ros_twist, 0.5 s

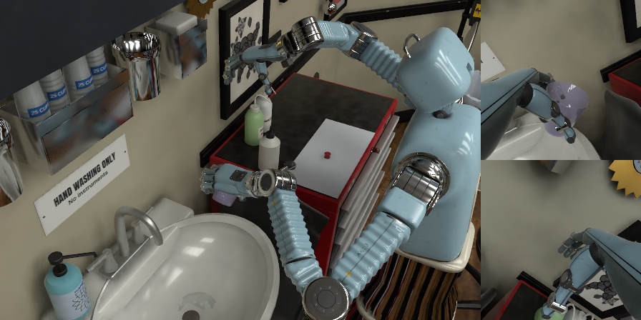R 598 -13 311, 0 0 -100, 100 0 0, 108, tips 16 23 126, 25 155 127, 7 155 127, -11 156 122, -28 156 103. L 532 214 109, 10 -27 -96, -99 6 -11, 71, tips 16 -44 128, 25 -132 127, 6 -131 127, -11 -127 122, -28 -128 107. Camera 40 1053 988, 37 -69 -62, -87 -49 1

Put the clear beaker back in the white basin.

right_twist: {linear: {x: 0.000, y: 0.000, z: 0.000}, angular: {x: 0.00, y: 0.00, z: 0.00}}
right_gripper: {position: 0.108}
right_thumb: {thumb_x: 0.000, thumb_y: 0.000, thumb_z: 0.000}
right_index: {index_x: 0.000, index_y: 0.000, index_z: 0.000}
right_middle: {middle_x: 0.000, middle_y: 0.000, middle_z: 0.000}
right_ring: {ring_x: 0.000, ring_y: 0.000, ring_z: 0.000}
right_little: {little_x: 0.000, little_y: 0.000, little_z: 0.000}
left_twist: {linear: {x: 0.070, y: 0.021, z: 0.008}, angular: {x: -0.25, y: 0.00, z: 0.67}}
left_gripper: {position: 0.056}
left_thumb: {thumb_x: 0.000, thumb_y: 0.000, thumb_z: 0.000}
left_index: {index_x: 0.000, index_y: 0.000, index_z: 0.000}
left_middle: {middle_x: 0.000, middle_y: 0.000, middle_z: 0.000}
left_ring: {ring_x: 0.000, ring_y: 0.000, ring_z: 0.000}
left_little: {little_x: 0.000, little_y: 0.000, little_z: 0.000}
